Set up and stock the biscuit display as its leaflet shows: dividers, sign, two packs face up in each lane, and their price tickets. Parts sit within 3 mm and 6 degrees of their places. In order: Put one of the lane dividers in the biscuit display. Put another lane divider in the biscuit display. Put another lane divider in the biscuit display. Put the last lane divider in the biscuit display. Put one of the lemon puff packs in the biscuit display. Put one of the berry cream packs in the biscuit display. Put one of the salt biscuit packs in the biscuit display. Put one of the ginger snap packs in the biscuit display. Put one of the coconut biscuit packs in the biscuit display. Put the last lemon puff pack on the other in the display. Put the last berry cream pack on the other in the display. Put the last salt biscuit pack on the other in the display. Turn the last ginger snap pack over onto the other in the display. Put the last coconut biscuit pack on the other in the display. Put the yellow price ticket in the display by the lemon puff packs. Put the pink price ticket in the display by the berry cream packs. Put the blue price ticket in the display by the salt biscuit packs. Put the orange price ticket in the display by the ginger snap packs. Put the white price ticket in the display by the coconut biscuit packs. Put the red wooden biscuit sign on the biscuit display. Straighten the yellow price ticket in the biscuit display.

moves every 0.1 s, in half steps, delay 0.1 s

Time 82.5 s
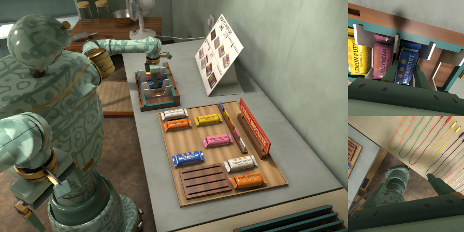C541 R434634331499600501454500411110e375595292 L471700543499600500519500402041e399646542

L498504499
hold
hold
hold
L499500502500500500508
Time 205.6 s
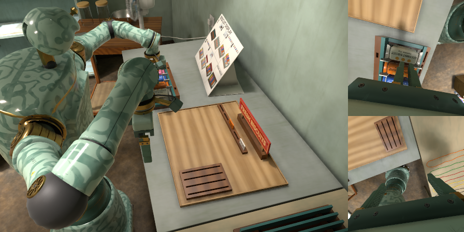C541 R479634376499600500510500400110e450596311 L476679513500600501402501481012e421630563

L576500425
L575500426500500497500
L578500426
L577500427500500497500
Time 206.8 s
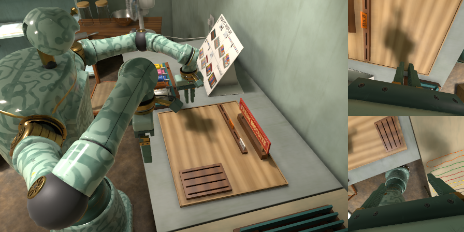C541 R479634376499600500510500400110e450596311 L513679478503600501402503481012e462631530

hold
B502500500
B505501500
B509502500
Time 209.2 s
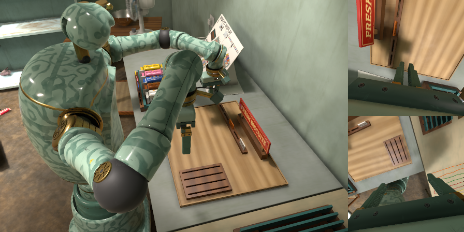C541 R504634382499600500510500400110e475596317 L541680482503600501402503481012e488632535

L563528442
L564534441500500497500
L558538446
L542538461
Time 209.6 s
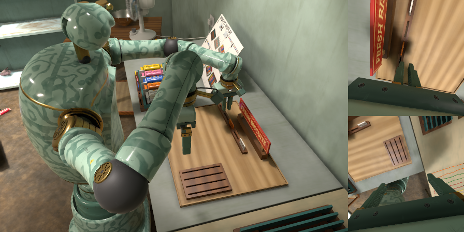C541 R504634382499600500510500400110e475596317 L554687470503600501402503481012e495635518

L524534475
L511518488
hold
hold
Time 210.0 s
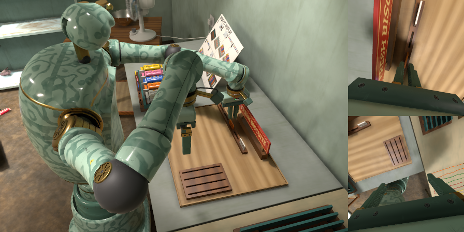C541 R504634382499600500510500400110e475596317 L559692466503600501402503481012e497638507

L499500502
L500502500500500500503
L498514499503498500500
L496526495
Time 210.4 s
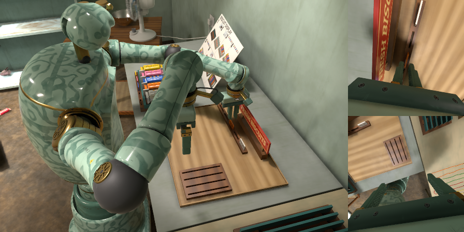C541 R504634382499600500510500400110e475596317 L559693466504600501402504481015e497639507

L498532496503500500500
L498530499
L498524499
L499516502
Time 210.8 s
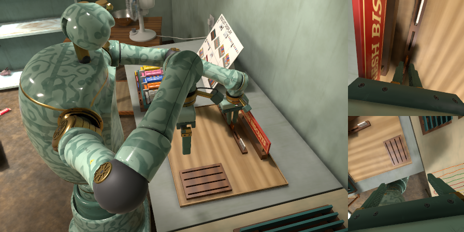C541 R504634382499600500510500400110e475596317 L558700465503600503402504480015e497642505

hold
L500502500
hold
hold
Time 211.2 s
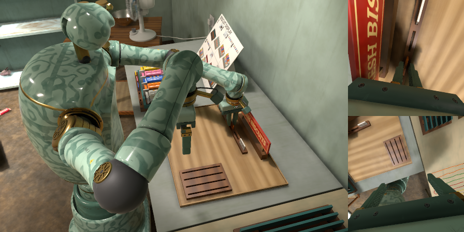C541 R504634382499600500510500400110e475596317 L559702465504600503402504480015e497643504

L497498500500500500485
hold
hold
hold
hold
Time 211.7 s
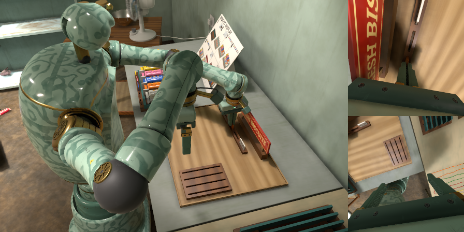C541 R504634382499600500510500400110e475596317 L558701465504600503402504481003e497643505

hold
L500472500
L499444502
L491420506
L482412511502502501500
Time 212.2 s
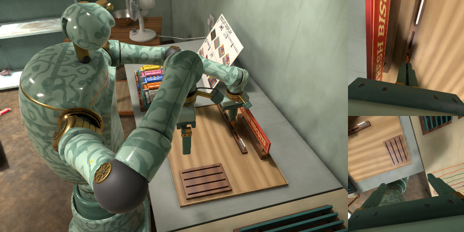C541 R504634382499600500510500400110e475596317 L558694465504600503402504480003e497640506

L460422530503504502500
L438444546505506504500
L423468560506506505500
L416488562505504506500
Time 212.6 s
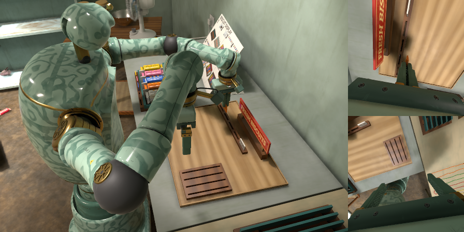C541 R504634382499600500510501400110e475596317 L549679473504600505401505484003e496632518

L413496563505504506500
L412498564506506505500
L414500565506506505500
L415500564505504506500
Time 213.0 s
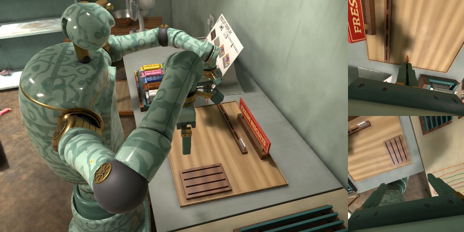C541 R504634382499600500510501400110e475596317 L530678486503600509401504488003e487630537

L417500561506504505500
L425500554506504505500
L440500543
L459500532
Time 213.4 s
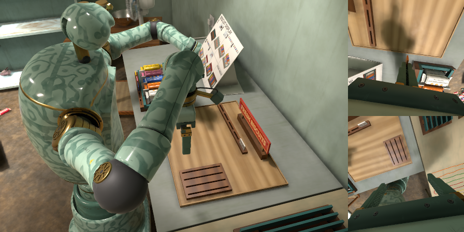C541 R504634382499600500510501400110e475596317 L514678498501599513400502491003e476628551

L477500518
hold
hold
hold
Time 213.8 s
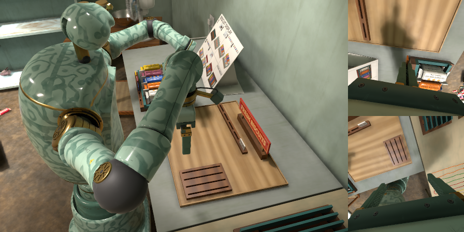C541 R504634382499600500510500400110e475596317 L510678502500599513400501491003e471627555

B496500504
B484498514
B469496527
B458494536
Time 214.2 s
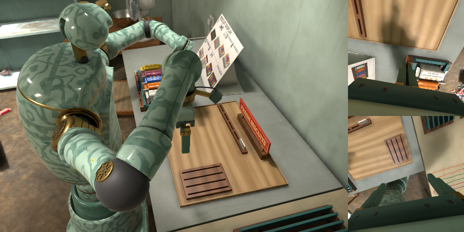C541 R502635384498600500512500401110e474596318 L504679504499599513401500488003e466627556

B455493538
B460495534
B471497525
hold
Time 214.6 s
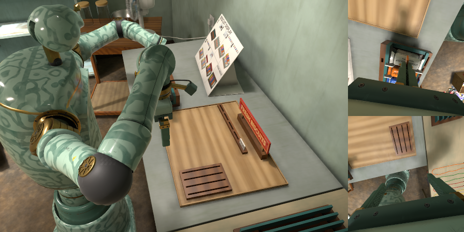C541 R488634389499600500523500403110e469596321 L477678509498599513403501477003e435627557

hold
hold
hold
hold
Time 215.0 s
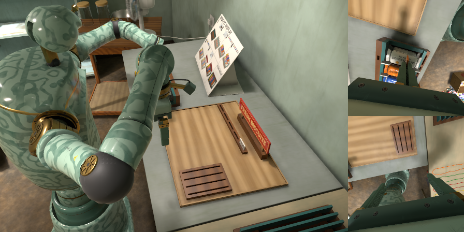C541 R488635390499600500524500403110e468596322 L476678509498599513403501476003e430627557

hold
hold
L480500510
L456498522502502501500
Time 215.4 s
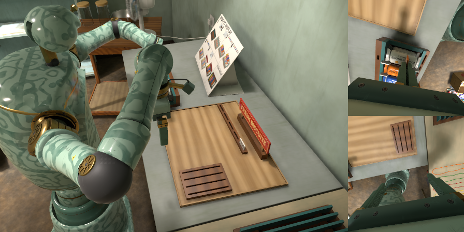C541 R487634390499600500524500403110e468596322 L475678510498599513403501476003e430627557

L438498533503504502500
L428502539505504504500
L426504539505504504500
L431506536
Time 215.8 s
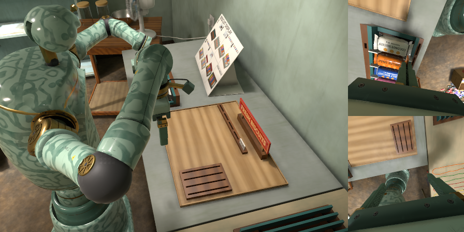C541 R487634390499600500524500403110e468596322 L462678517497599515402501479003e418627563

L447510528503502502500
L463512520
L483508510
hold
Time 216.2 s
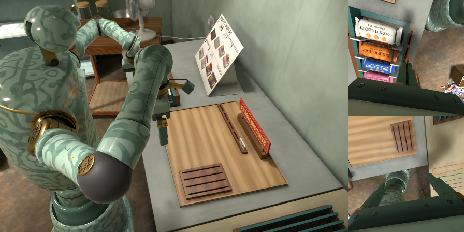C541 R487634390499600500524500403110e468596322 L451680522497598517402500480003e406627567

hold
L498498499
L498502499
L503516502
L506532505
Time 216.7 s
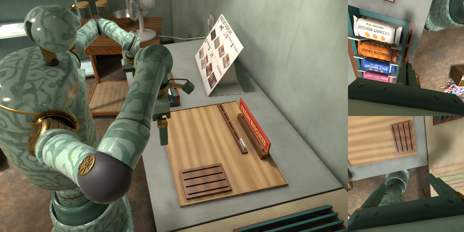C541 R487634390499600500524500403110e468596322 L451681522496598517402500480003e405628567

L505542504
L502544501500500500500
L498536499
L498524499
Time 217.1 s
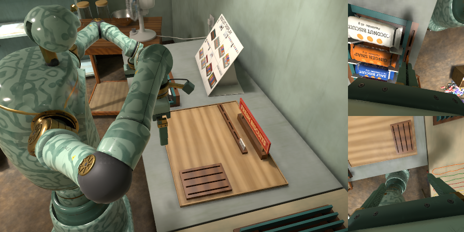C541 R487634390499600500524500403110e468596322 L452689523496598517402499480003e406632567

L498512499
hold
hold
L500498500
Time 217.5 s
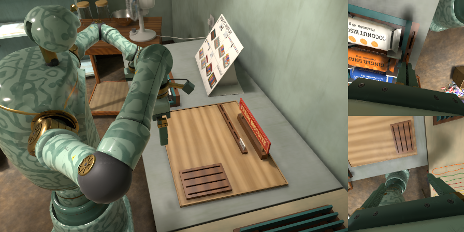C541 R487634390499600500524500403110e468596322 L452693523496598517402499480003e405633567

L500500500
L500504500
L500508500501500498500
L500510500
L498510499
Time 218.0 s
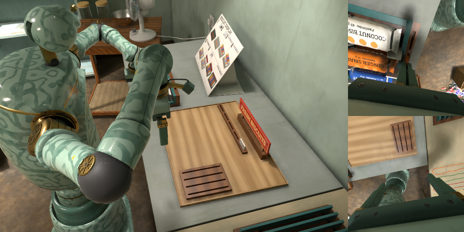C541 R487634390499600500524500403110e468596322 L452694523496598518402500480003e406634567

L497510500
L498508499
L501506496497500500500
L502504494491500498500
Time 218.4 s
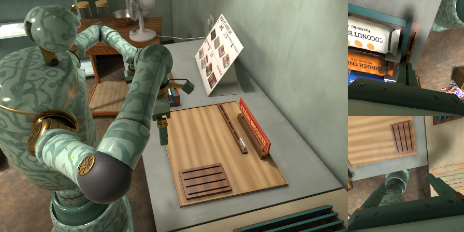C541 R487634390499600500524500403110e468596322 L452696523496598517402500480003e405635567

L500504500485500496500
L499506502482500494500
L499508502484500495500
L499508502487500498500
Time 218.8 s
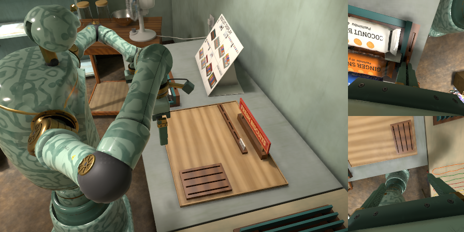C541 R487634390499600500524500403110e468596322 L452698523499600507402500480003e400635567

L500506503490500497500
L500504500
hold
hold
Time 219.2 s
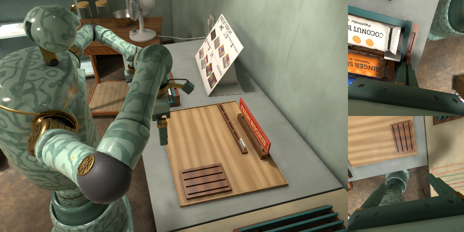C541 R487634390499600500524500403110e468596322 L452699523500600501402500481003e396635568

L500500500
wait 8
L500500500500500500510
L500500500500500500509
hold
hold
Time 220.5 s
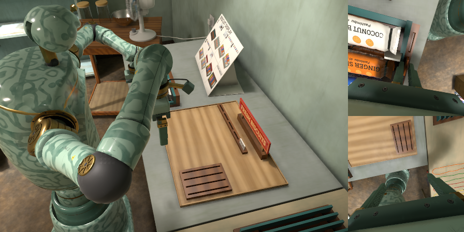C541 R487634390499600500524500403110e468596322 L452699523500600501402500481012e396635568

hold
hold
L498484499
L499458502
L505432496
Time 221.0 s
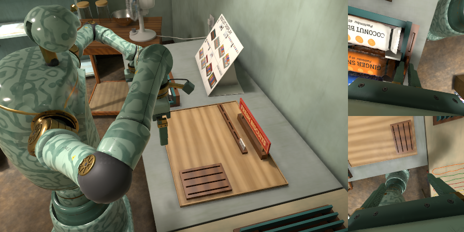C541 R487634390499600500524500403110e468596322 L452696523500600501402500481012e396634568

L518414486500498500500
L540424470500494500500
L568454453500492500500
L584478441500490500500
